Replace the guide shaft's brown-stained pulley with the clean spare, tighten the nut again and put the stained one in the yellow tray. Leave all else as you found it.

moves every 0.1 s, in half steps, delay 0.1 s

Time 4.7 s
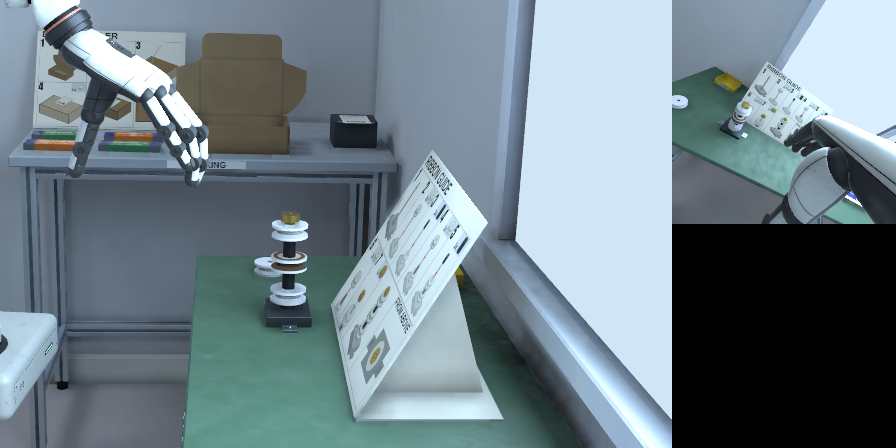C515 R436581624501600500600499498136t521485675i530648677m506649678r482650673l460647646e336542694

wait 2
Ri501500500m501500500r500485502l500497502
Ri503500500m502500500r501441491l502469509
Rm503500500r502417458l509424494
Ri502501500r503434425l510416453
Rr502473437l506450436
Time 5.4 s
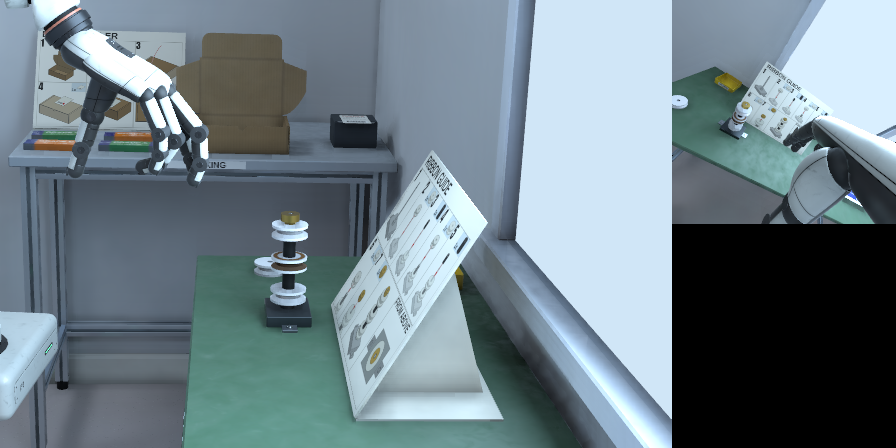C515 R436581624501600500600499498136t521485675i533648677m508649678r484570643l467583648e336542694

Rr501496470l501489454
Rl500502481
Ri501499500r500500497l501501494
R510504507500508500500t500506502i501494501m500494500l501501496
R526508520501522503500t500511501i500490500m500488500
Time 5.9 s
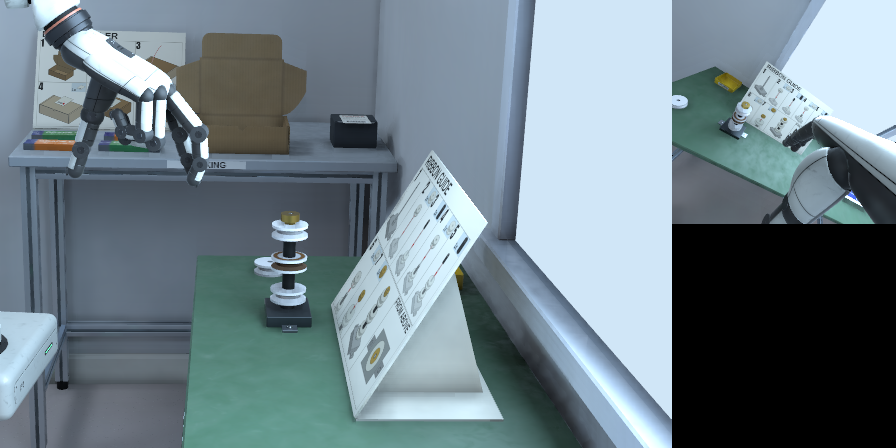C515 R436581624501600500600499498136t521484675i533646678m509649678r485557595l469555587e336542694

R536510530501530503500t500511501i500494499m500488500
R541512535500534500500t500511500i500496498m500488500
R541512535498536499500t500511500i500493499m500488500
R541512535496536498500t500511500i500489500m500488500
R542512535497536496500t500511500i500489500m500488500
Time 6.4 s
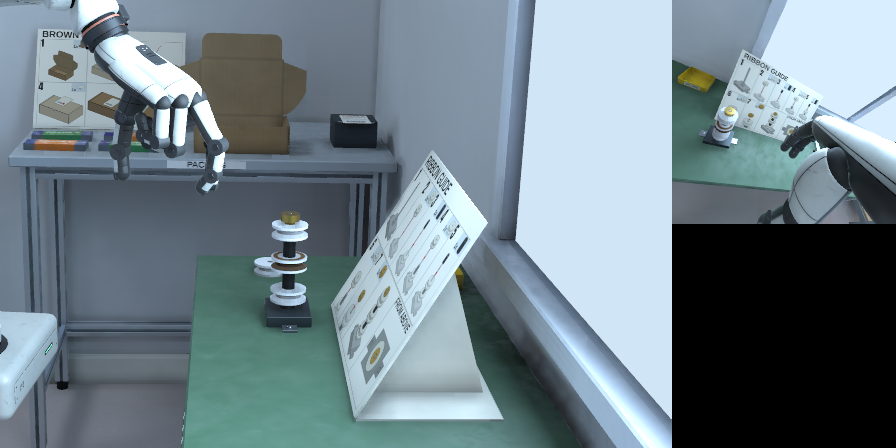C515 R444584631499600501596502471108t522502677i533632678m509630678r485557593l470556585e330543692

R542512535499534497500t500511500i500488500m500488500
R542512533498534499500t500510500i500489500m500488500
R543512534498534499500t500509500i500488500m500488500
R542512535499534497500t500509500i500488500m500488500
R542514535501534498500t500509500i500490500m500495500
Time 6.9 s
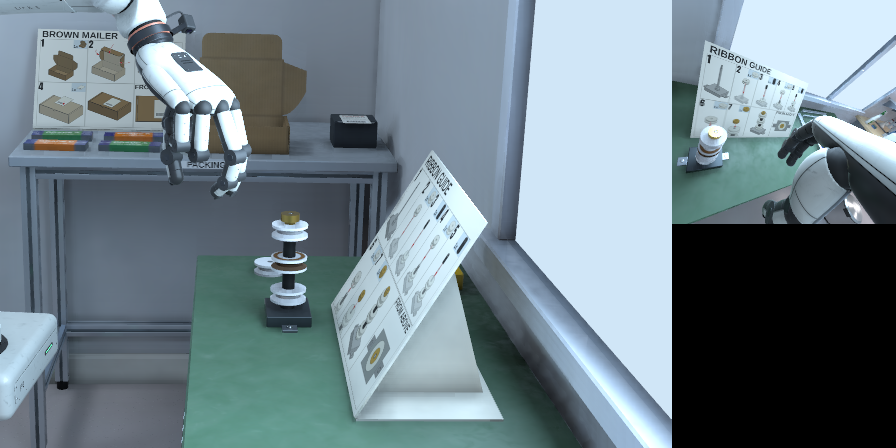C515 R457588641500600500579500438068t522520677i533610678m509608678r485557593l470556585e330542684

R542512533500534500500t500509500m500496500
R542512533500536500500t500504499i500497499m500496499
R542512533500534500500t501520496i499488498m500488497r500501497l500500497
R542514533500534500500t499500500i500499500m500499500r500500501l501500500
R542514533500534500500t501512498i500495499m500497499r500500499l501500499
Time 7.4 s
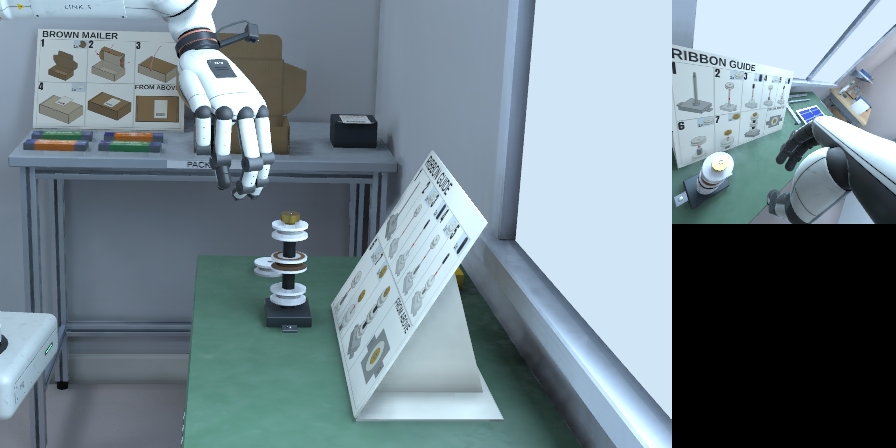C515 R469591650500600500553500415036t522538675i533596677m509596676r486557592l469556583e343540678

R540514532500534500500t499492502i501506501m500506502r500500502l500500502
R539514534500534500500l500500501
R540514532499534502500
R540514532501534503500
R540514532502534501500
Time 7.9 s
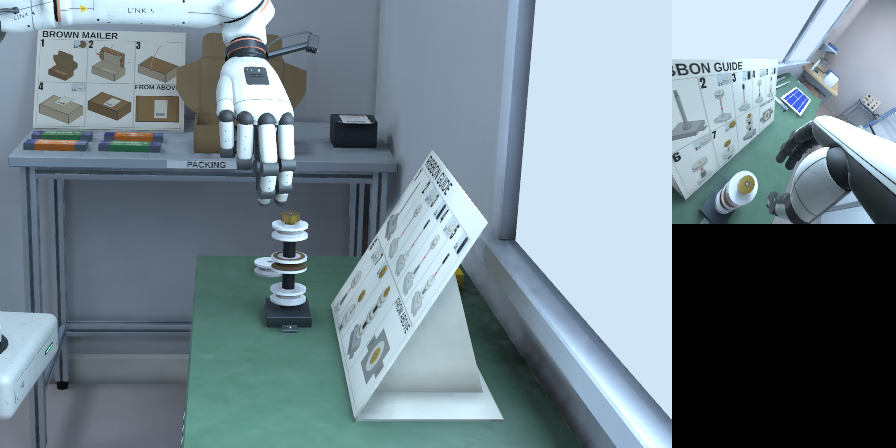C515 R480595659500600499522499402049t521531677i534602678m509602678r486557594l469555585e363540679

R540514532502532501500
R537512528502532501500
R526510520500522500500
R510504507500508500500
hold
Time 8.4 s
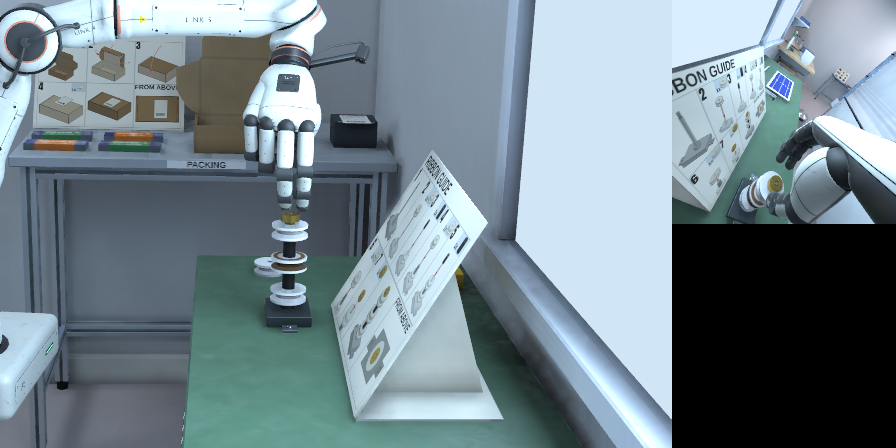C515 R489598666500600499496499400050t521531677i534602678m509602678r486557594l469555585e384546683

hold
hold
hold
hold
R495496497
hold
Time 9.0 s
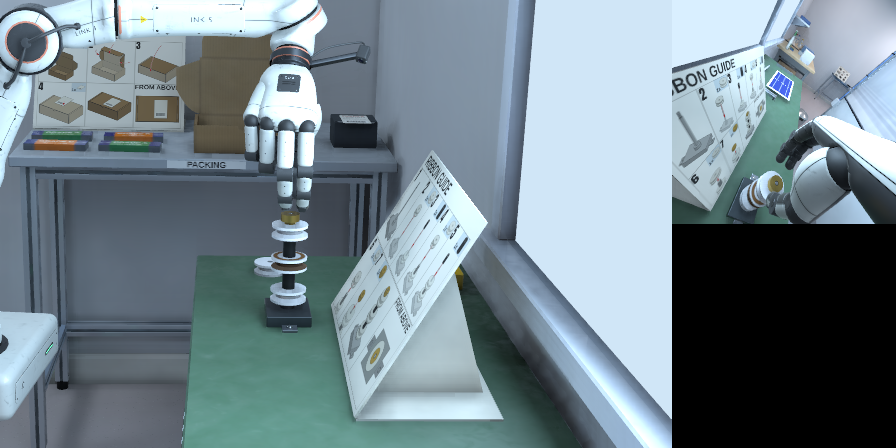C515 R489598666500600500496500400050t521531677i534602678m509602678r486557594l469555585e385546683

hold
hold
R493512501t501503500i500497500m500498500
R489528503t501509499m500496499r500500499l501500499
R492532503t500504500i500498500m500497500r501500500l501500500
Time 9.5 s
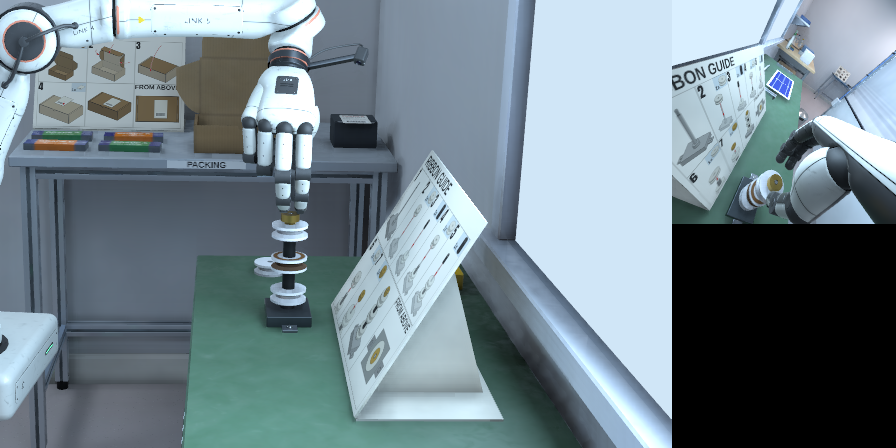C515 R488600666500600500496500400047t521532677i534600678m509601678r486557594l470555585e384546683

R495526502t500505500i500495500m500495500r500500501
R496514498t500503500i500495500m500495500r500500501
Rt500504500i500495500m500495500
R498498499t500504500i500495500m500495500
Rt500504500i500495500m500495500
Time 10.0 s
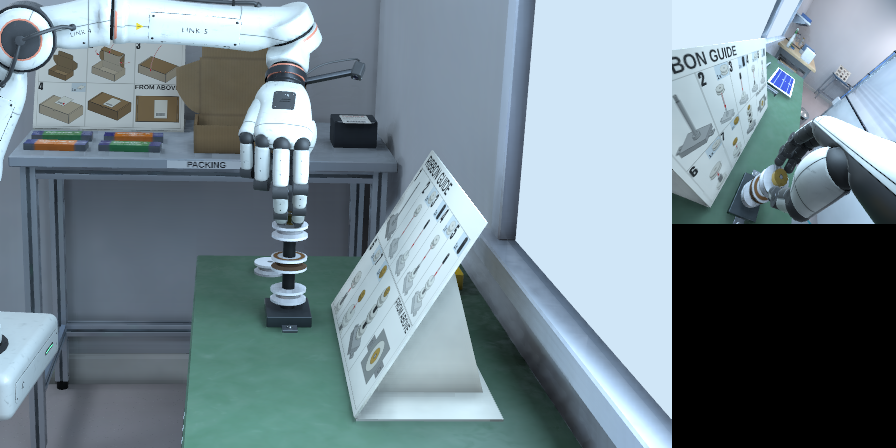C515 R488605667500600500496500400032t522540677i534593678m509593678r486557594l470555585e382546683

Rt500504500i500495500m500495500
Rt500504500i500495500m500495500
Rt500504500i500495500m500500499
R498498499502494501500t499499500i500494500m500501499
R498498499502464501500t500511497i499495498m500493497r500500498l500500499
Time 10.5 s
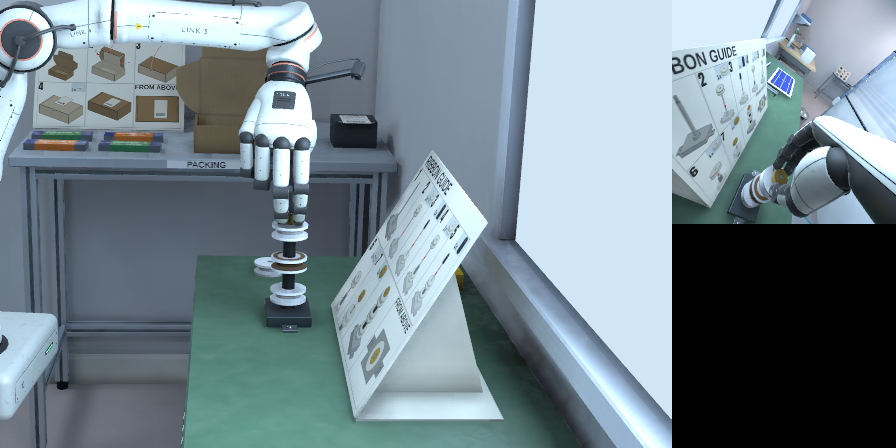C515 R488605667500600500496500400022t522544677i534587678m509589678r486557594l470555585e382546683

R498498499500430500500t502524492i498489495m500485495r500500496l500500496
R496498500501414498500t503536486i497484493m499482493r500500496l501500496
R496496500503410499500t502540483i496482493m499481492r500500496l501501496
R496496498502412496500t498541482i496481493m499481491r500500496l501501496
R498496499503420495500t494540483m500482492r500500496
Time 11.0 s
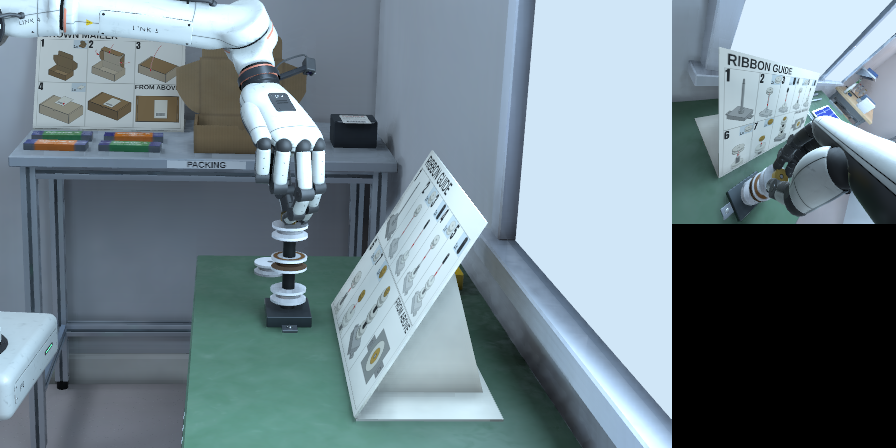C515 R487605666497600500561502421015t531548676i534585677m507584677r486557589l470556580e365541679

R499496502502426496500t491539483i497479492m501484493r500501496l500501497
R501498503502432496500r500501496l500501497
R500498500504438497500
R499498497504444497500t494540482i495483493m500481491r499501496l500501497
R500498496504450497500i496486494m500478490
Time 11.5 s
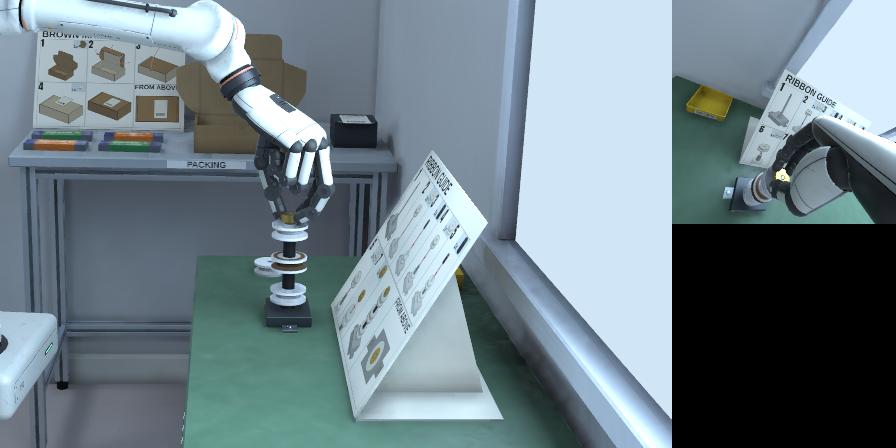C515 R487605667499600500595501469014t525549676i535581677m508587678r486558583l470557575e353540678

R501498494502472496500
R501498494501492498500r500502499l500501499
hold
hold
Rt497529489i497491497m499485494
R501496494t499509497i499497499m500495498
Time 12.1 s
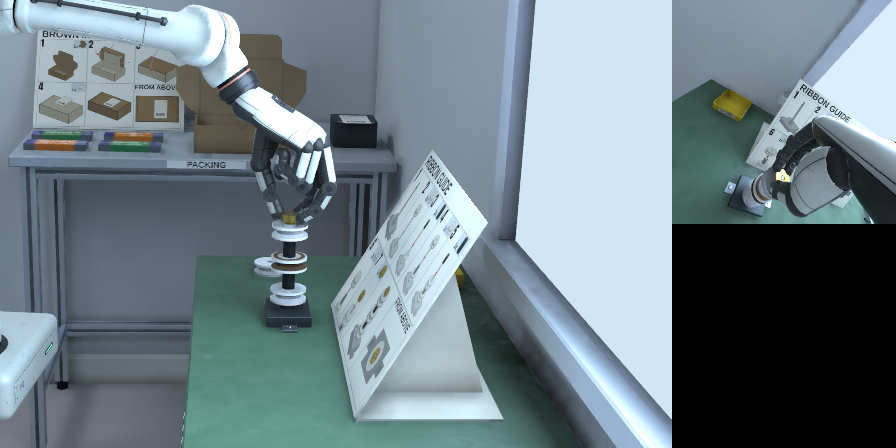C515 R487605667500600500600500493015t524548676i534580676m509588678r486560580l469559572e352540678

Rt500499500i500501500m500501500r500499500
Rt500499500i500501500
Rt500499500i500502500m500502500
Ri500502500m500502500
Rt499496499i500507500m500506500r500499502l500499502
R500498496t497490499i500515500m500510500r500499505l501498505
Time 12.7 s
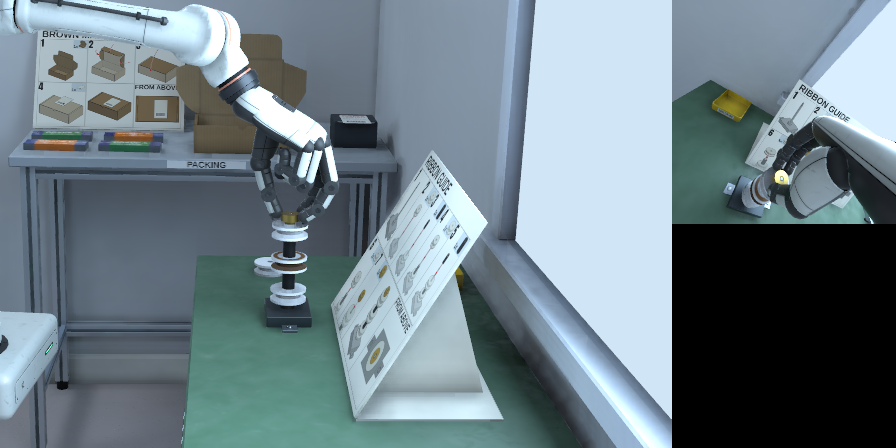C515 R488604667500600500600500493022t525543677i535584677m509590678r486559580l469559572e352540677

R511498497t496489500i499514501m500507500r500499505l502496506
R522498493t498494501i499507501r500499509l501498507
R524500479t499500501
R522500466r500500506l500501504
R532500474t500508499l500500503
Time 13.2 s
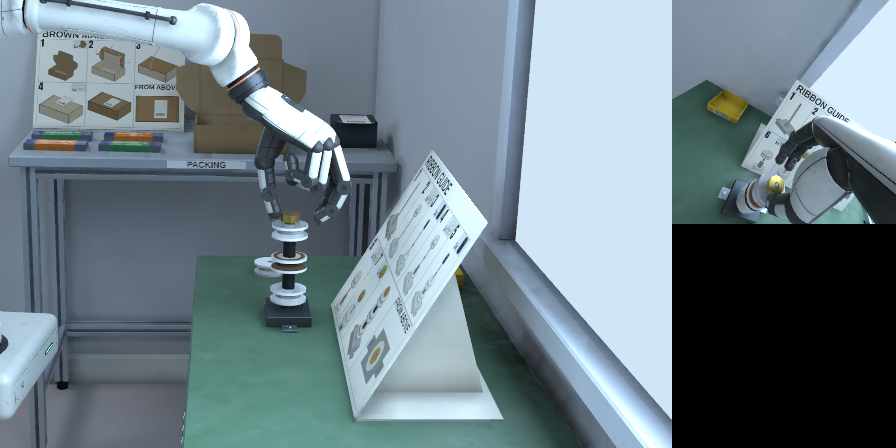C515 R491604665500600500600500492049t522528677i534598678m509599678r486557590l470556581e357540677

R541498490t500510499
R540498514t502511499
R529500535t505510499l501500501
R507500547t506506499
R483498545t506501500
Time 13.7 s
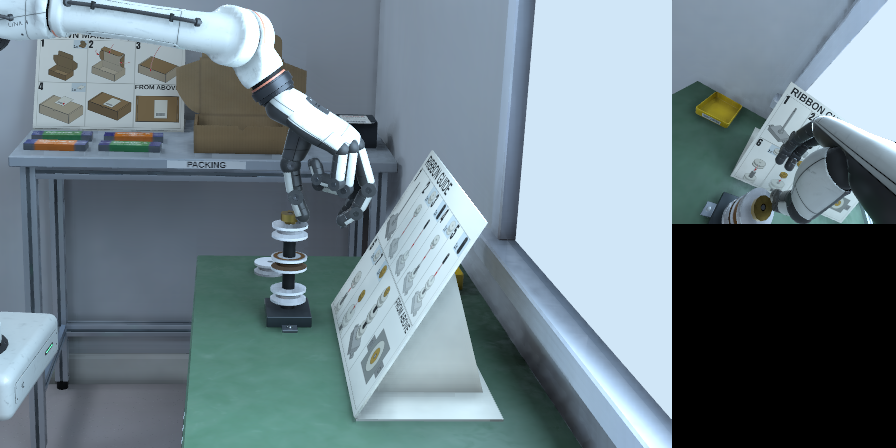C515 R501604664499600500600501493038t517539676i534598678m509599678r486557593l470556584e366541676

R464496526t501497500
R455498508t500494501
R458498485t498492501
R468498466t495490502
R490500454t493491501
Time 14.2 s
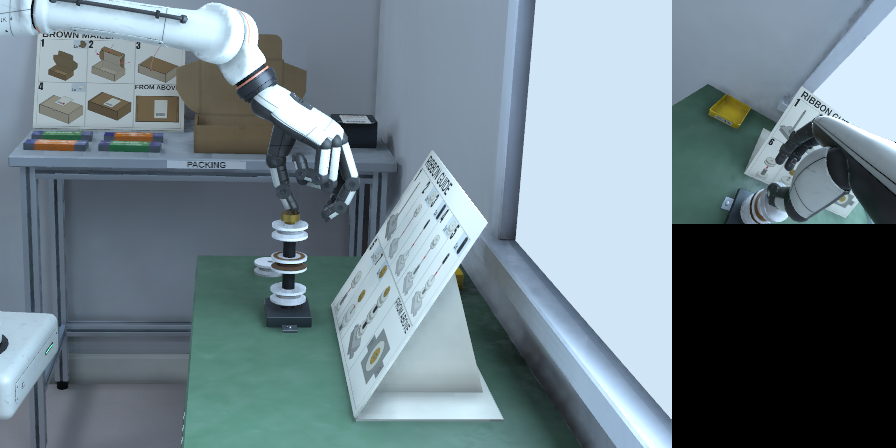C515 R493604670501600500600499492036t527541676i534598678m509599678r486557593l470556585e357540677

R512502450t490495500
R532502465t491502499
R543500486t495507499
R540500514t499509499
R530500534t503509500
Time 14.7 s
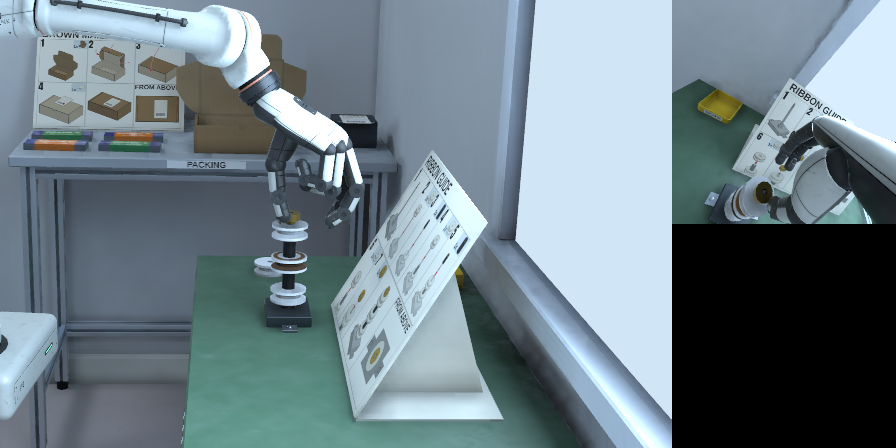C515 R497604661500600500600500492050t515527677i534598678m509599678r486557593l470556585e362540676

R509498543t506508500
R485498546t511505501
R465498534t511499501
R454500510t507494501
R456500484t503490502
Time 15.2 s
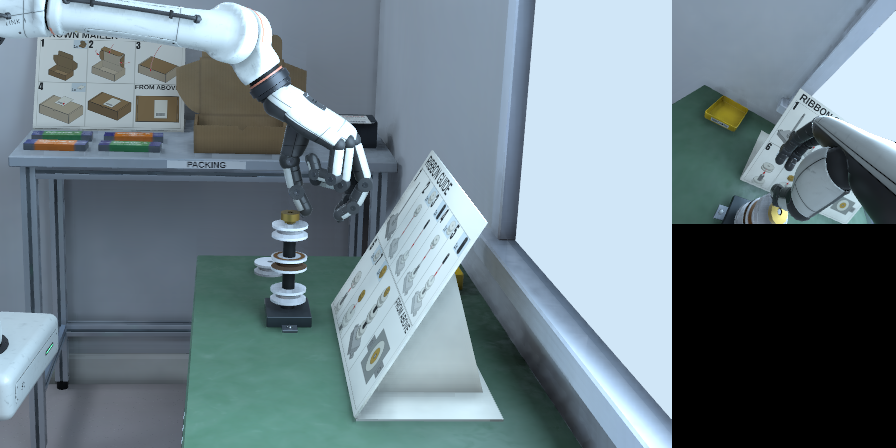C515 R498604670500600499600500492032t522545675i534598678m509599678r486557593l470556585e362540677

R468500466t499489502
R490500454t495490501
R511500452t491494500
R531500466t490502499
R543500486t492508499
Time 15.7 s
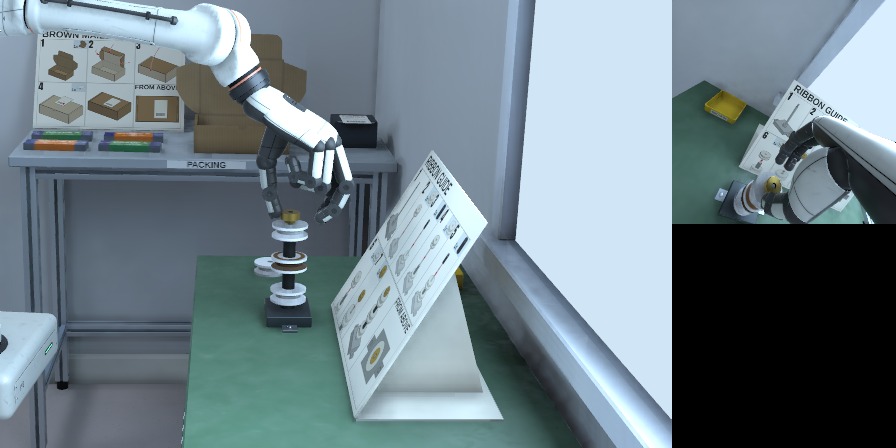C515 R492604663500600500600500492052t526525678i534598678m509599678r486557593l470556585e357540677

R543500513t497511499
R532500534t502512499
R508498545t506510499
R485500546t509504500
R465498529t508498501
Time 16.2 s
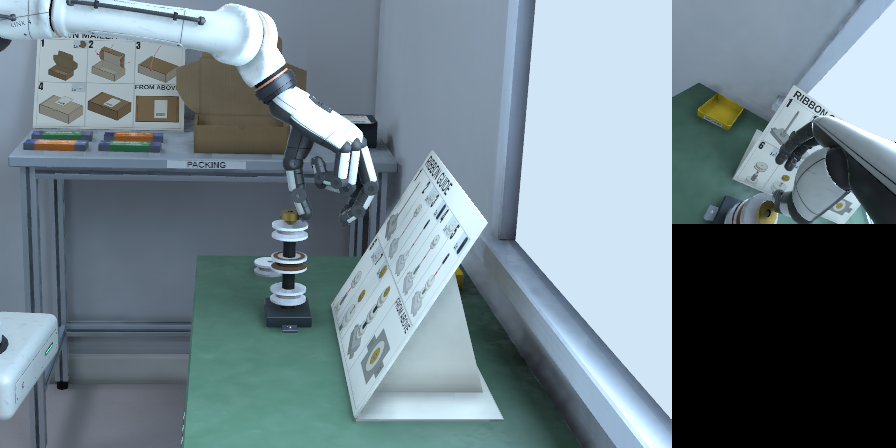C515 R501604666499600500600501493037t515540675i534598678m509599678r486557593l470556585e365541676

R455498508t506495502
R455498486t503491502
R466500466t499490502
R488500453t495490501
R513500448t491493501
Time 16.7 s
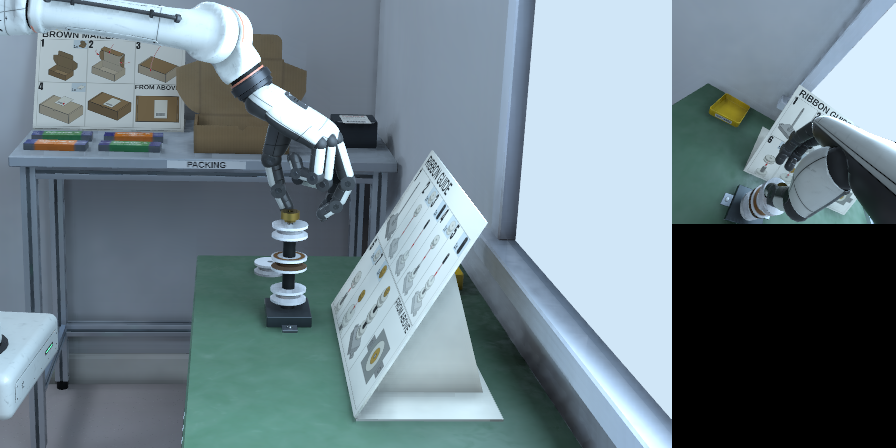C515 R492603668501600500600499492040t530538677i534598678m509599678r486557593l470556585e356540677

R543502452t490501500
R562502467t492508499
R562500507t497510498
R546500542t501505499
R523498539t503502500
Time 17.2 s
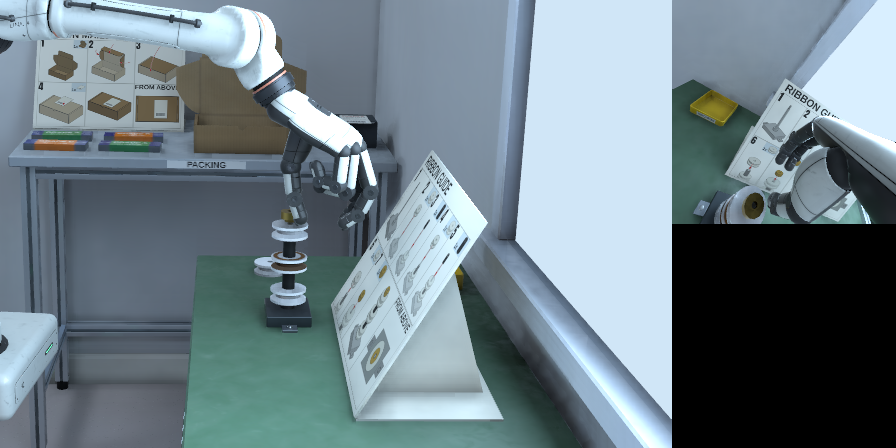C515 R501604659499600500600501492046t519531677i534598678m509599678r486557593l470556585e368541675

R506498514
hold
hold
R473498518
R450498535
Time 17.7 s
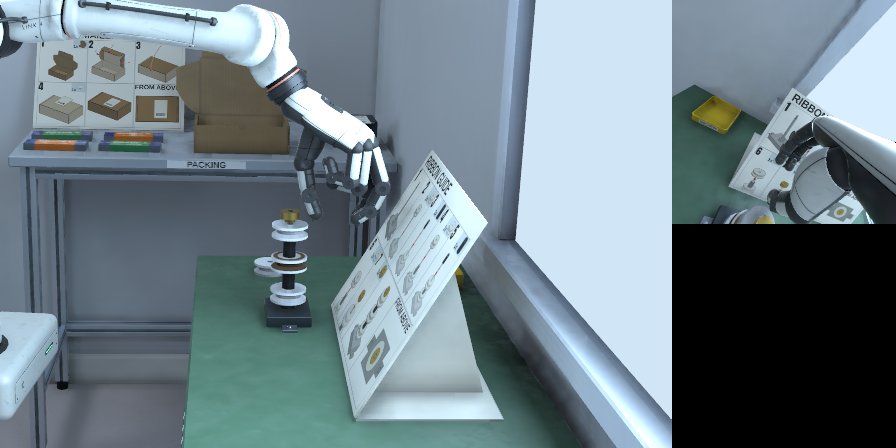C515 R505604665500600500600500492043t521535677i534598678m509599678r486557593l470556585e370542675

R442494529
R448498509
R456500484t498492501
R466500465t495491501
R491500452
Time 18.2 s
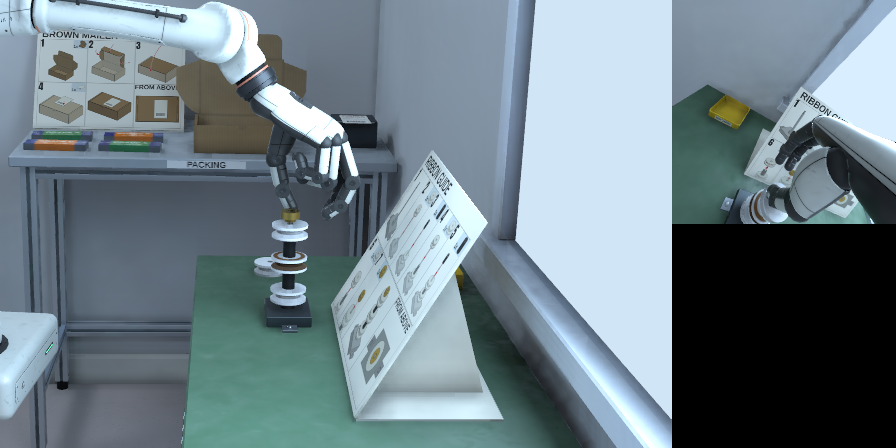C515 R493603670501600500600499492039t527539676i534598678m509599678r486557593l470556585e357540677

R513498453t492498500
R533500467t493503499
R545500487t496507499
R543500513t500509499
R530498534t504509499
